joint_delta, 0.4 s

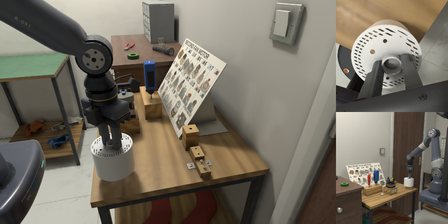R joints 1 18 110 0 51 -45, 393 -4 130, 1 0 -100, 70 -71 1, 29. Torso joints 476. Base. Camera 435 -463 468, 20 85 -50, 97 -23 -1

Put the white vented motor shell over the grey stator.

R393440401502660609488 B500500500
